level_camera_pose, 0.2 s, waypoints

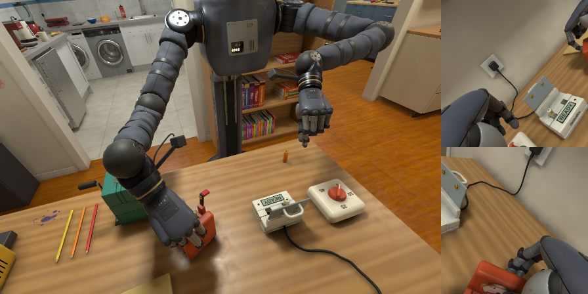R -88 430 229, 14 98 12, 66 0 -75, 16, tips 14 30 124, 24 60 125, 6 62 126, -10 43 56, -22 42 51. L 204 346 436, -4 94 -34, 12 35 93, 14, tips 15 -26 125, 15 -67 126, 7 -43 74, -10 -40 66, -21 -39 59. Camera 513, -4 63 77, 100 7 0
R478608307514598512566500425016t500500500i500500500m500500500r500500500l500500500 L551586359496594466512535593014t500500500i500500500m500500500r500500500l500500500

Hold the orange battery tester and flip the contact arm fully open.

R478608308513598512565500424002t504518495i498489496m500493497 L551586359495594466512534593014
